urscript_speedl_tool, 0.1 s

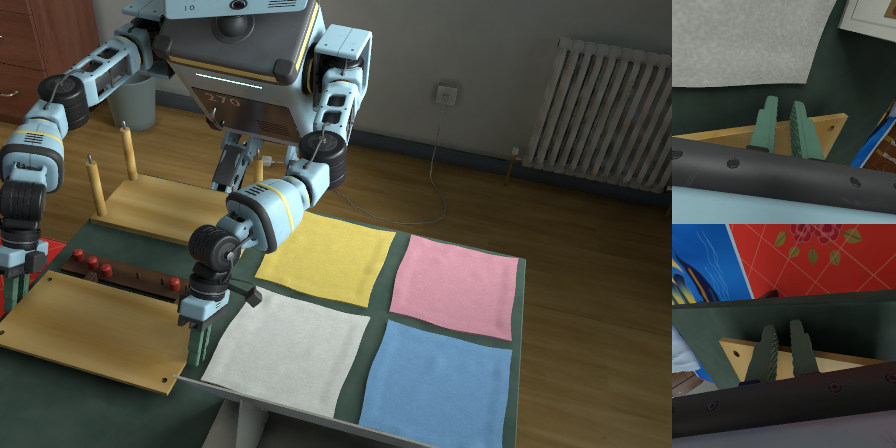R -556 958 840, -12 88 -47, 23 48 85, 15. L -191 956 735, -14 88 -45, -25 -48 -84, 15. Base. Camera 981, 4 65 76, 100 -7 0

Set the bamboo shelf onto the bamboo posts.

speedl(in_tool([0.000, 0.000, 0.000, 0.00, 0.00, 0.00]), a=5) # right
rq_move(220) # right
speedl(in_tool([-0.009, 0.004, 0.003, 0.00, 0.00, 0.00]), a=5) # left
rq_move(220) # left
set_base([0.000, 0.000, 0.00])
